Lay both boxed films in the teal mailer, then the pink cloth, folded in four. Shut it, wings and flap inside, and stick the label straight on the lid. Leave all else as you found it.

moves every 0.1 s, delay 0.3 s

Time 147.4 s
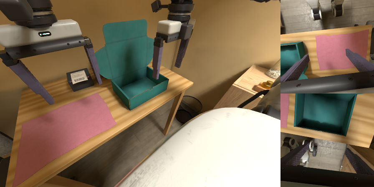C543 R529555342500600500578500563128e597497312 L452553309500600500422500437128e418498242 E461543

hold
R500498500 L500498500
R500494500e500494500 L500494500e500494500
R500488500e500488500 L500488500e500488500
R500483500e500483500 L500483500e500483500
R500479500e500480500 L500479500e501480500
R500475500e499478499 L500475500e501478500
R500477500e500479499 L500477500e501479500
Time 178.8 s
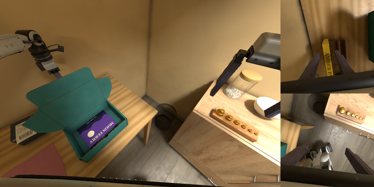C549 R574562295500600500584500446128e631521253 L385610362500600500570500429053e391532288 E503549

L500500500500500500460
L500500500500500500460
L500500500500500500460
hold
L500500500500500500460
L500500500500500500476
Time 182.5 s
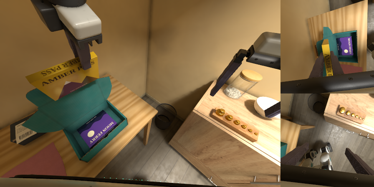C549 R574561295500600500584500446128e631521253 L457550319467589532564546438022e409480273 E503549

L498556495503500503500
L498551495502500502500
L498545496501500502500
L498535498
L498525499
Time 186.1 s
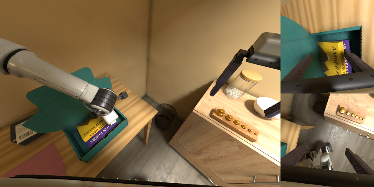C549 R574562295500600500584500446128e631521253 L451620317466588532564547439112e411520299 E503549

L502512499498501499500
L501506499500500499500
hold
hold
hold
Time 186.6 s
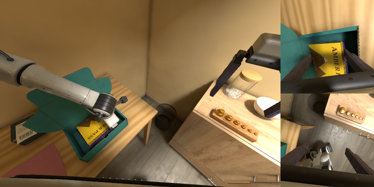C549 R574562295500600500584500446128e631521253 L452629316470591528566541437112e409527299 E503549

L502490498
L504479496
L506466495
L507457493
L506453495e497471491
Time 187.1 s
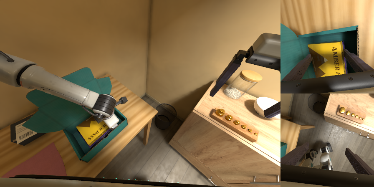C549 R574562295500600500584500446128e631521253 L452626315471591528566541437112e408525299 E503549

L504454496499500500460e496471489
L502457497499500500460
L501461498500500501460
L502470499
L502479499
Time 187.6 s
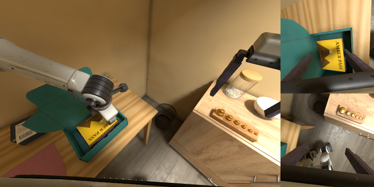C549 R574562295500600500584500446128e631521253 L455602313471591528566540437112e405510293 E503549

L500489500499500500460
L500497500499500500471
hold
hold
hold
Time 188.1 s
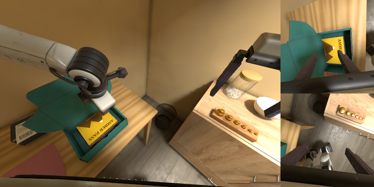C549 R574562295500600500584500446128e631521253 L456590312471592528566540437072e404506291 E503549

hold
hold
B500500502
B500500507
B500500516
B500500525
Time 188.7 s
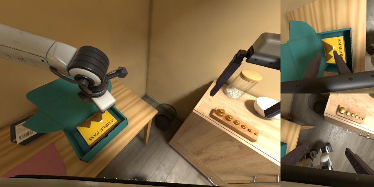C549 R574562295500600500584500446128e631521253 L456590312470591528566541437043e404506291 E503549

L499500500 B500500533
R499500501 B500500540
L499500500501499500500 B500500547
L499500500 B500500554
L499500500500500500500 B500500560
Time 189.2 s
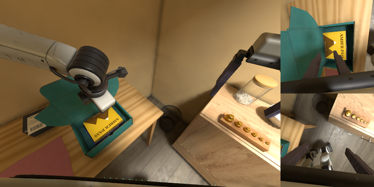C549 R574562295500600500584500446128e631521253 L456590312470591528566541437043e404506291 E503549

B500500566
B500500571
B500500574
R499500500 B500500577
L500500499 B500500580
